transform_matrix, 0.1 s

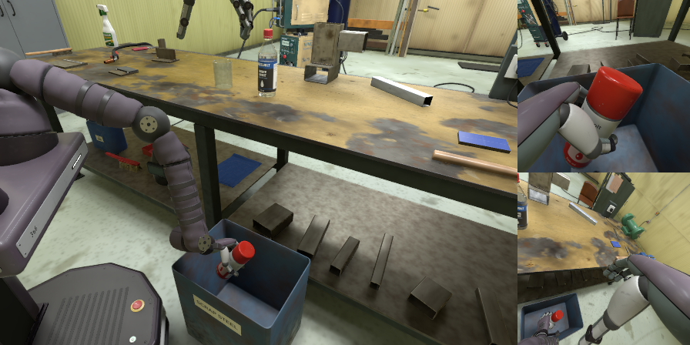R 561 61 1145, 0 0 -100, 100 0 0, 114, tips 15 -24 137, 21 109 141, 4 109 141, -13 110 136, -28 111 118. L 592 43 387, 39 -35 -85, -63 -77 3, 26, tips 16 -18 138, 21 -56 139, 4 -61 140, -12 -72 136, -27 -76 121. Camera 512 -618 1228, 18 82 -55, 98 -22 1
right matrix: 0.000 1.000 -0.002 0.561 1.000 0.000 -0.001 0.061 -0.001 -0.002 -1.000 1.145; gripper: 0.114; thumb: 0.015 -0.024 0.137; index: 0.021 0.109 0.141; middle: 0.004 0.109 0.141; ring: -0.013 0.110 0.136; little: -0.028 0.111 0.118
left matrix: 0.670 -0.634 0.386 0.592 -0.530 -0.773 -0.348 0.043 0.519 0.029 -0.854 0.387; gripper: 0.026; thumb: 0.016 -0.018 0.138; index: 0.021 -0.056 0.139; middle: 0.004 -0.061 0.140; ring: -0.012 -0.072 0.136; little: -0.027 -0.076 0.121

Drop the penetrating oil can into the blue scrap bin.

right matrix: 0.000 1.000 -0.001 0.561 1.000 0.000 -0.001 0.061 -0.001 -0.001 -1.000 1.145
left matrix: 0.671 -0.634 0.385 0.592 -0.530 -0.773 -0.348 0.043 0.518 0.029 -0.855 0.390; gripper: 0.011; thumb: 0.016 -0.028 0.137; index: 0.021 -0.051 0.137; middle: 0.004 -0.056 0.138; ring: -0.012 -0.070 0.135; little: -0.027 -0.073 0.121
